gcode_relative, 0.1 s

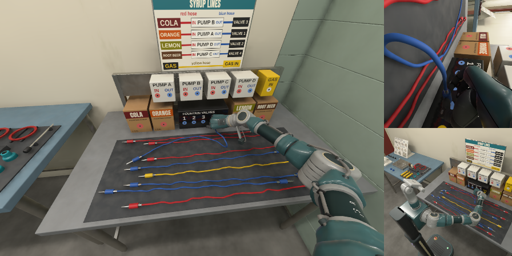R 740 -201 43, 74 -1 -67, 1 100 0, 5, tips 18 32 107, 18 60 109, 6 45 63, -10 42 56, -22 42 51. Base. Head -6 41. Camera 137 -11 567, 75 -8 -66, -10 -99 0

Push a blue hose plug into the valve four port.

G91 G1 X1.0 Y0.4 Z-1.0 A0.6 B0.0 C0.0 S0.0
